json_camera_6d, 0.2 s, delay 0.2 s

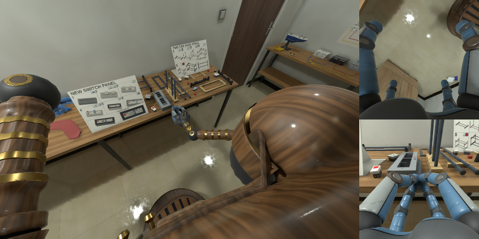R -40 -86 976, -48 -68 56, 62 19 76, 6, tips 0 -13 178, 13 0 178, 0 13 178, -13 0 178. L -711 256 314, 0 62 78, 85 -41 33, 195, tips 0 110 179, 110 0 179, 0 -110 179, -110 0 179. Base. Head -32 51. Camera 1538, 0 -62 -78
{"right": {"position": [-0.040, -0.086, 0.976], "rotation": [0.624, -0.710, -0.327, 0.617, 0.192, 0.763], "gripper": 0.006, "thumb": [0.000, -0.013, 0.178], "index": [0.013, 0.000, 0.178], "middle": [0.000, 0.013, 0.178], "ring": [-0.013, 0.000, 0.178]}, "left": {"position": [-0.711, 0.256, 0.314], "rotation": [-0.527, -0.664, 0.530, 0.850, -0.411, 0.331], "gripper": 0.195, "thumb": [0.000, 0.110, 0.179], "index": [0.110, 0.000, 0.179], "middle": [0.000, -0.110, 0.179], "ring": [-0.110, 0.000, 0.179]}, "base": [0.000, 0.000, 0.000], "head": [-0.556, 0.895]}

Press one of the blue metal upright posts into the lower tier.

{"right": {"position": [-0.039, -0.124, 0.923], "rotation": [0.666, -0.731, -0.152, 0.576, 0.374, 0.727], "gripper": 0.000, "thumb": [0.000, 0.010, 0.163], "index": [-0.020, 0.000, 0.153], "middle": [0.000, -0.020, 0.154], "ring": [0.021, 0.000, 0.153]}, "left": {"position": [-0.711, 0.256, 0.314], "rotation": [-0.527, -0.664, 0.530, 0.850, -0.412, 0.330], "gripper": 0.195, "thumb": [0.000, 0.110, 0.179], "index": [0.110, 0.000, 0.179], "middle": [0.000, -0.110, 0.179], "ring": [-0.110, 0.000, 0.179]}, "base": [0.000, 0.000, 0.000], "head": [-0.555, 0.895]}
